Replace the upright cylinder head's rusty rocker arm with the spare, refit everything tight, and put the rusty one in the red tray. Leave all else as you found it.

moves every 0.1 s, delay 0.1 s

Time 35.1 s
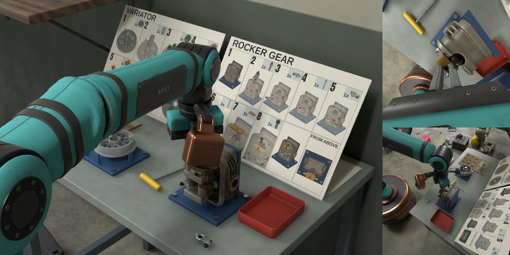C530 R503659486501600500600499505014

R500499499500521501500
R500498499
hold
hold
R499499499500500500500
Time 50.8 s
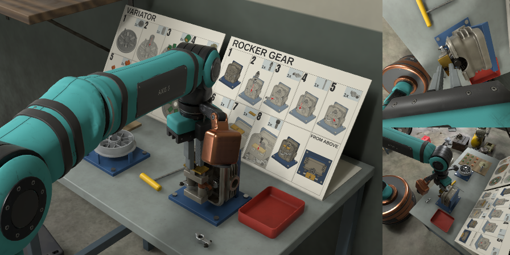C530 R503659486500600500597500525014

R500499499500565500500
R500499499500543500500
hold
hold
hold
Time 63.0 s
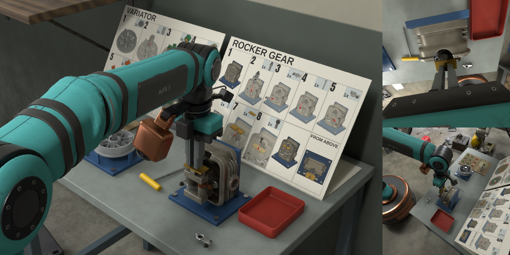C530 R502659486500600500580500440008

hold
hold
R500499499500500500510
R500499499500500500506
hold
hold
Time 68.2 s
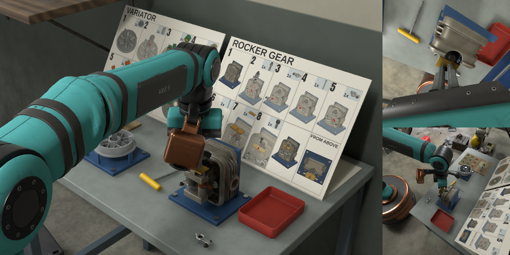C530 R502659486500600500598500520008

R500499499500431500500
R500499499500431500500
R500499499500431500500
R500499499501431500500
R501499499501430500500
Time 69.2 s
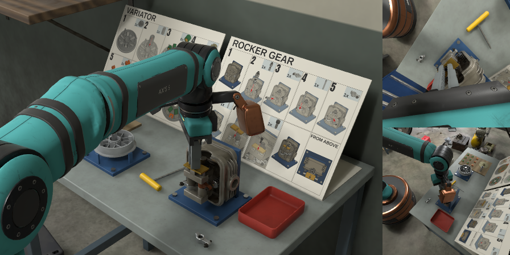C530 R502659486500600499460500592008

R500497499501462500500
R500496499
hold
hold
R500498499500499500500
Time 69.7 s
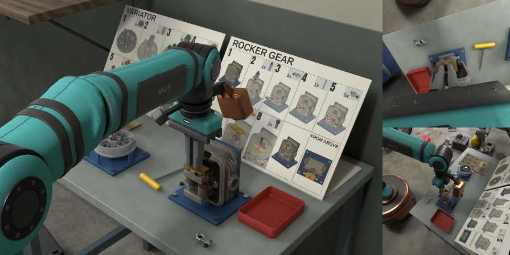C530 R502658486500600500426500567008

hold
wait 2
R500500499
R500501499
hold
R500500500500500500510
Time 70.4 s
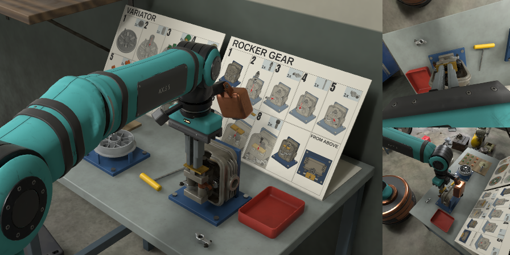C530 R502659486500600500426500567008

R500499499500500500506
R500498499501500499500
R500493499503500498500
R500487499505500496500
R501487499508500492500
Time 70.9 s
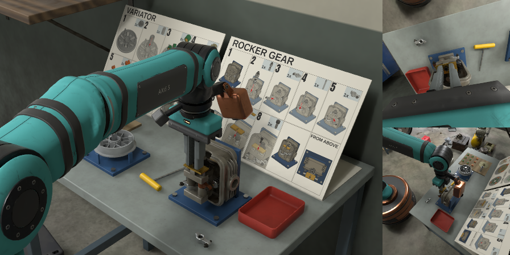C530 R502658486501600501426500567014

R502491501512500489506
R503495502514500487500
R503497502515500486513
R503497503516500486500
R503498503515500486512
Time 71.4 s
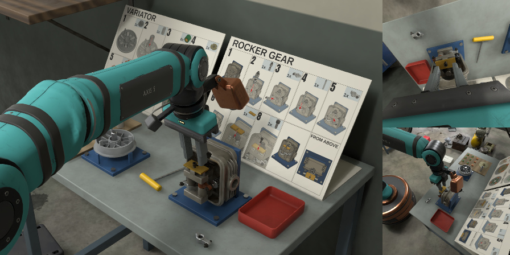C530 R503656487515597517426500567033

R502501502513500488500
R502506501510500491518
R501509500
R501511500504500497500
R500509499
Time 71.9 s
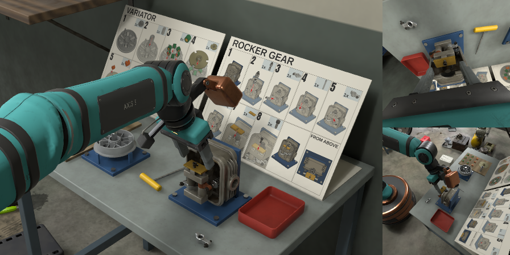C530 R504658488528591531426500567063

hold
hold
hold
R500499499
hold
R500499499500500500478
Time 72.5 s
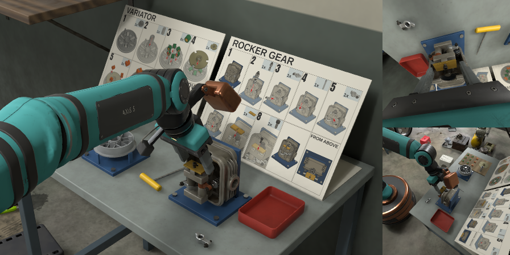C530 R504660488529591531426500567063

hold
hold
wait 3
R500494499
R499489498
R491488496500500501500
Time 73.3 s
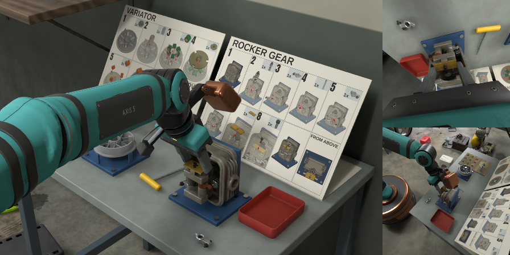C530 R504659488529591531426500567050

R481491492501499502500
R465504489502499503500
R451518488502499503500
R444532496
R444541505
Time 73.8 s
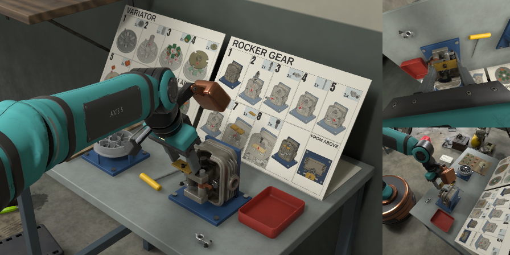C530 R494660485526591533425497567050

R448549509499500499500
R455555507498501498500
R466552503
R477546500499500498500
R488534498
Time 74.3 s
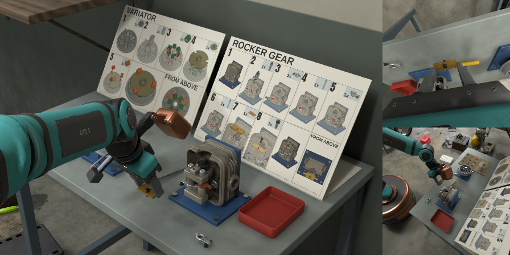C530 R476680488528591531426500567050

R495522498
R498514498
R499509499
hold
hold
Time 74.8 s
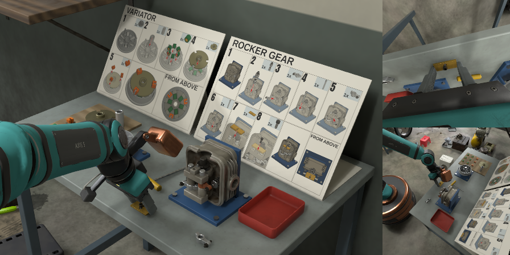C530 R474688488529591531426501567050

hold
hold
R500499499500501500512
hold
hold
hold
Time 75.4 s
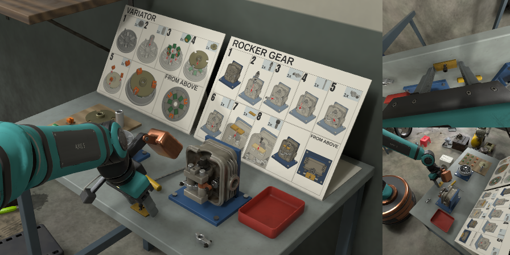C530 R473689488529591531426501567062

R500492498500499500500
R501478498500497500500
R504462494499490500500
R509449488496478500500
R515443484494466499500
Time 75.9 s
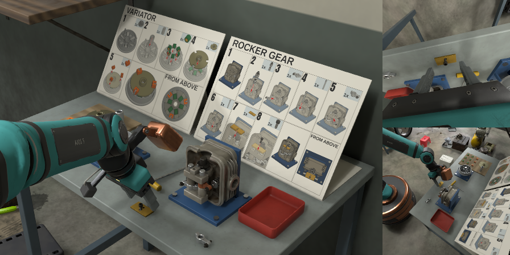C530 R474680487526591532420502560062

R523442482492458498500
R531445483491453497484
R542451486490451496500
R551457491490449496476
R557465498490449499500
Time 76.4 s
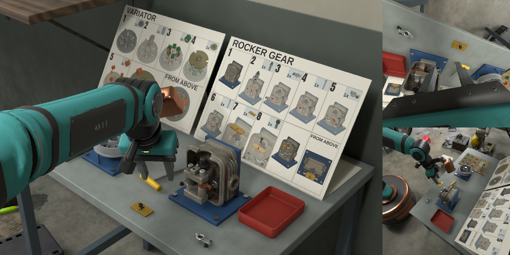C530 R487660481510594531401510504030

R558474503489450503489
R554486506489454506500
R544497507491462507497
R529508504494475505500
R515514502
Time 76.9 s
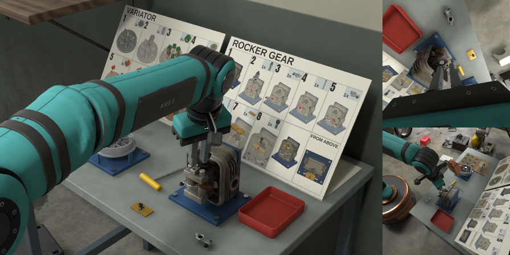C530 R506655483490598519415501448016

hold
R501506499
R500502499
hold
hold
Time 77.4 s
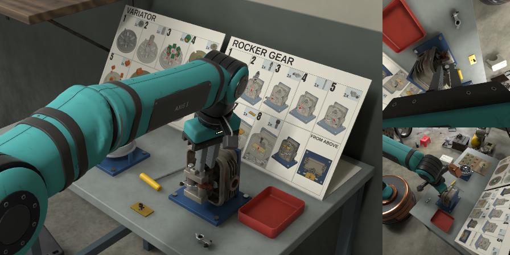C530 R508658483488598517417500444016

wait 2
R499502499
R499506499500499500500
R499508499
R499508499
R499507499
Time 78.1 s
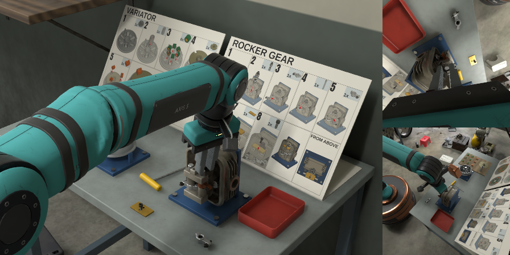C530 R508660483488598517417500444016

R500507499
R500505499
hold
hold
hold
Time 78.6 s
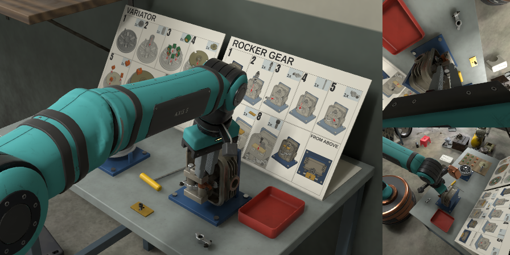C530 R508663483488598517417500444016

R500499499500500500484
hold
hold
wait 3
R500494499
R500488499
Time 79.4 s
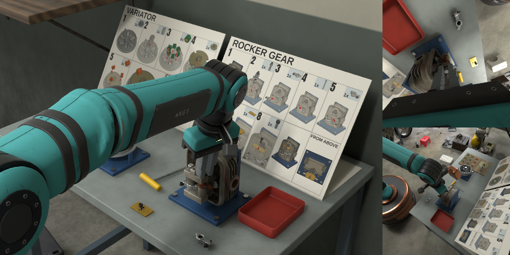C530 R508663483488598517417500444011

R500480499
R500472499
R500465499
R500461499
R500459499
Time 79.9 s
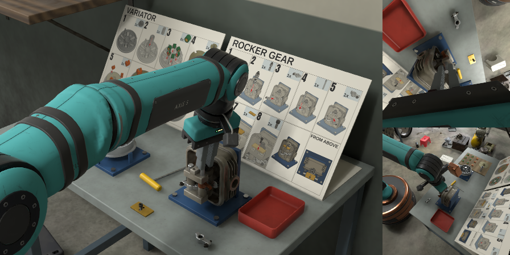C530 R508654483488598517417500444011

R498459499
R489460497
R478466495
R467490493
R462518492
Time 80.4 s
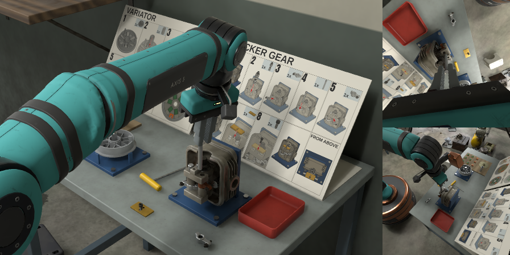C530 R504640483489598517417500444011

R463543492
R468556493
R474561494
R479561495
R485552496
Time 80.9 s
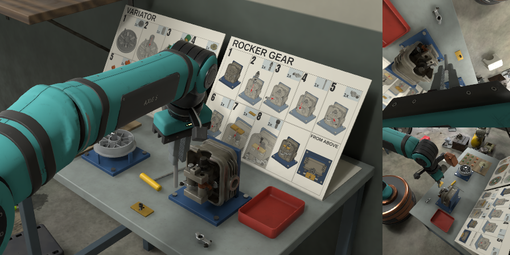C530 R491657480488598517417500444011

R491540497
R496527498
R498517498
hold
hold
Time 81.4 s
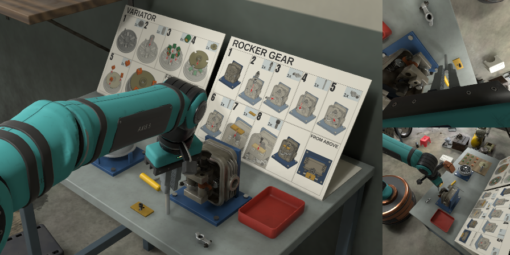C530 R488671480488598517417500444011

R500500499
hold
hold
R500499499500500500513
hold
hold
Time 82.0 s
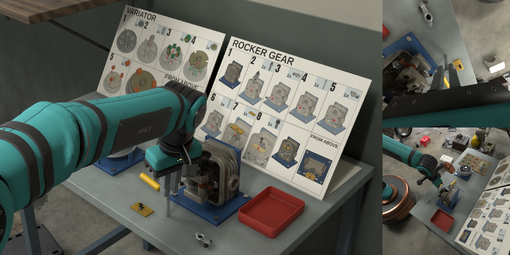C530 R488672480488598517417500444024

hold
R500493499
R500483499500499500500
R505470497500497499500
R512458493500494497500
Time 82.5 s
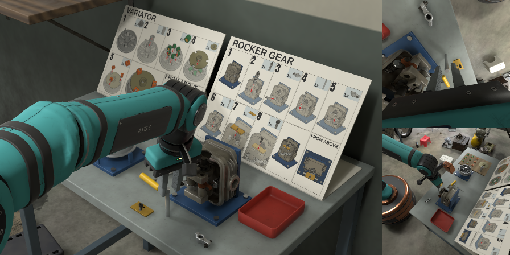C530 R488670480488598517418500443024

R524456487500491496500
R537460481499489496500
R547475481497488497496
R552494489496486498500
R546510501495487499500
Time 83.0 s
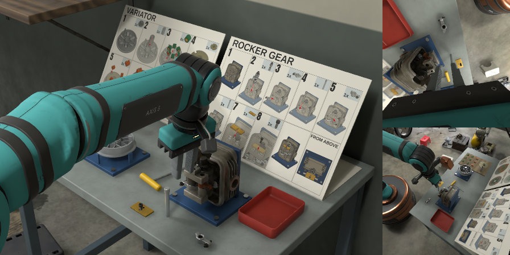C530 R500656475490598514426503433020

R533522510496490500500
R520525513
R509523510
R504517506499499500497
R501510503500500500497
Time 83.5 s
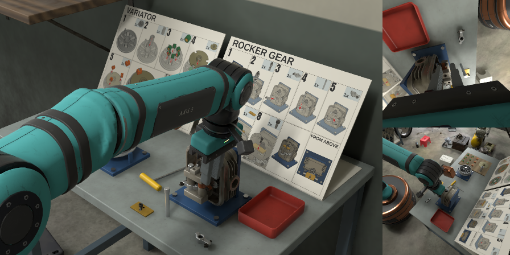C530 R511664478489599509433500426019

hold
hold
hold
R500499499
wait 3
R500501499
R499502499500500499500
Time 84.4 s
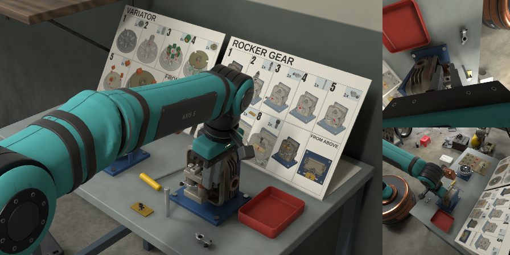C530 R511666479489599509433500426017

R499504500
R499504500
R500504500
R500504500
R500503500
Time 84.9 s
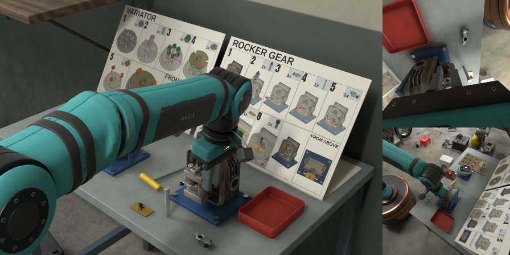C530 R511668479490599509433500426017

R499503500
R499502500
R499502499
hold
hold
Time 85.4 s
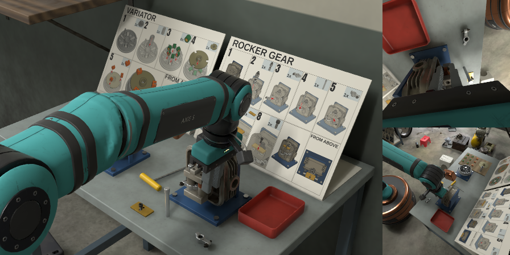C530 R511669479490599509433500426017

hold
hold
R500499499500500500483
hold
hold
hold
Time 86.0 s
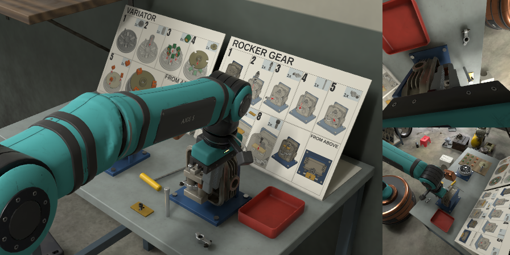C530 R511669479490599509433500426011

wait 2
R498499497
R497498494
R495498488
R494498483
R492499479
R492499476501503499500
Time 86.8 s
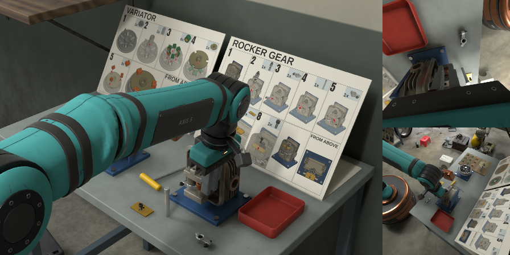C530 R510669476490599509433500426011

R494498470505511496500
R499498466509521492500
R512497467512532491500
R527498475512540493500
R543501491511544497500
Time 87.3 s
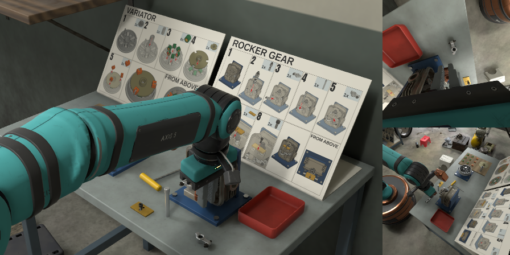C530 R510669465500598519418511444011

R555504506509546502500
R560507520508546506500
R561511528507546508500
R559514532507544509500
R555516533507542509500
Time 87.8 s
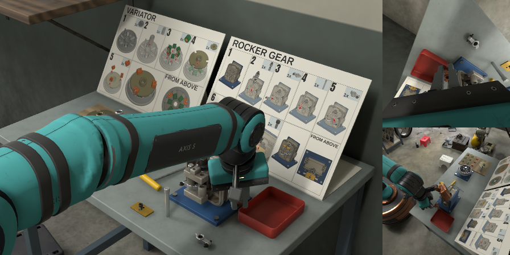C530 R531672469509596526400509502011

R542521526506532507500
R527524518504521504500
R514519509502511502500
hold
R502503501501502500500
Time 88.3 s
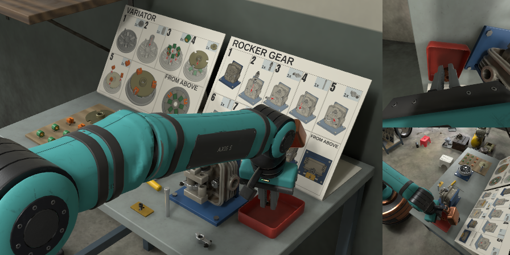C530 R544680478512595528407500537011

hold
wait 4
R499499500
hold
hold
R499505500
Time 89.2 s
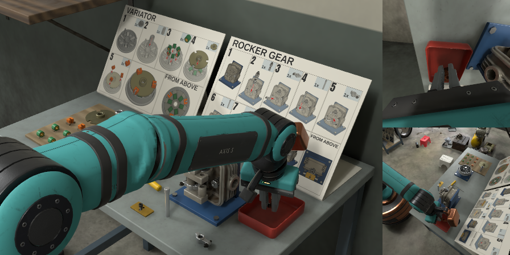C530 R544680478512595529407500538011

R499512499
R499517499
R499518499
R499513499
R499507500500500500511
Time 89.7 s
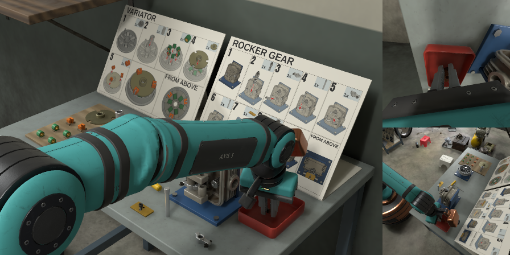C530 R544686478512595529407500538011

hold
hold
R500499499
hold
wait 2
R499485499
